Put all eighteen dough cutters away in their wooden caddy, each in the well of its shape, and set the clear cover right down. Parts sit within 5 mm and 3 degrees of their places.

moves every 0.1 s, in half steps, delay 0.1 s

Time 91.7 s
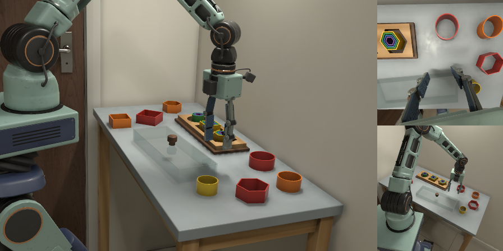C518 R525606549500600500558500418067e458484571

R480500398498520502500
R480500398498520502500e515498468
R483500402500518500500e517500468
R483510414500516500500
R488518433498512500500
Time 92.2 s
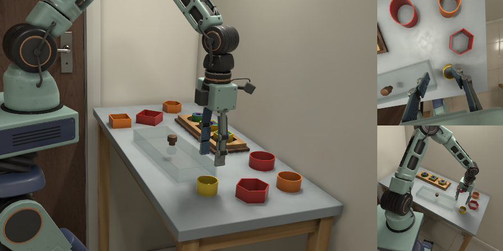C518 R520606522500600501542501409067e462482560

R494524463
R496522485498502500500
R498516498
hold
hold
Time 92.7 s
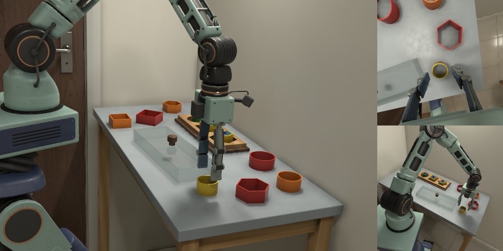C518 R519611515500600500538500408067e466484556

R500500500
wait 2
R500510500
R500522498
R500530498
R500528500
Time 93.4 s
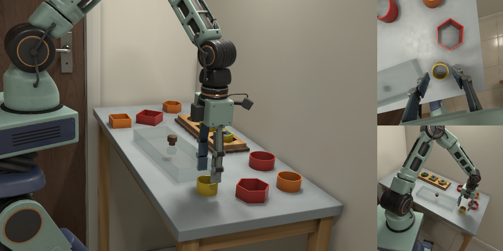C518 R519614515500600500538500407067e468485556

R500520502
R500512500
hold
hold
R500500500502500500482
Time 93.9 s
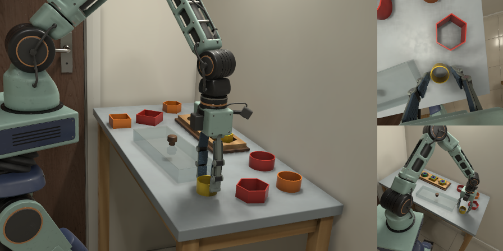C518 R519619514500600500538500407067e470488555

hold
hold
hold
hold
hold
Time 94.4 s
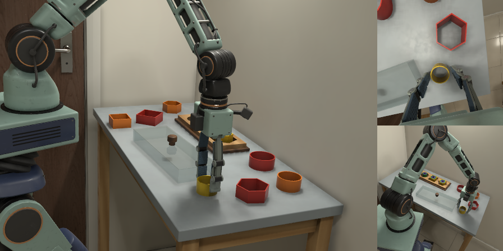C518 R519619514500600501538500407067e470488555

hold
hold
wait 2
R500482500
R499460504
R499440522
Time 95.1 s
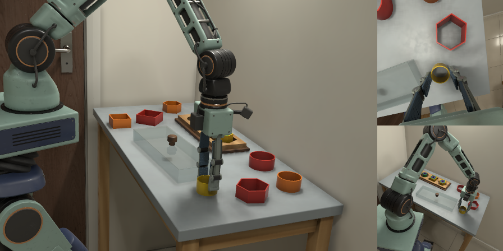C518 R519617514500600501538500407052e470487555

R499436542e455472531
R499450571
R499470597
R497486609
R496494613
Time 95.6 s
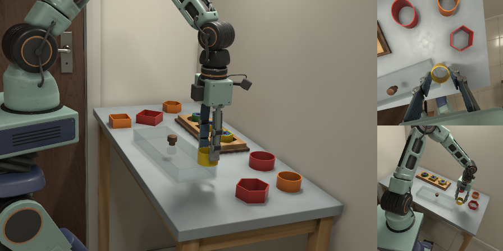C518 R518604529500600500538500407052e458480563

R497498609
R497496609e470506546
R497496611
R497496611
R497498611
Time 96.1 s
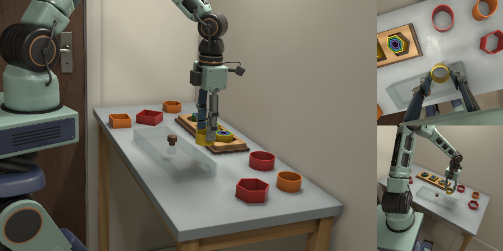C518 R517602560500600500538500407052e448480576

R496496613
R497496609
R497496609e481522542
R497498611e481526542
R496498613e486528538
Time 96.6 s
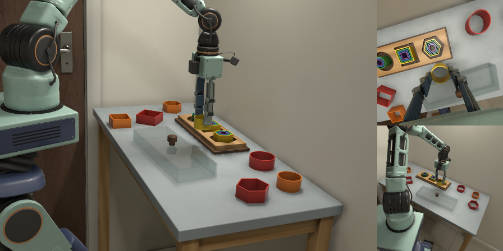C518 R516601590500600500538500407052e442485587

R497496609e488530537
R497496609e492532535
R497496611e495534534
R497496609e499538532
R499498599e502538529
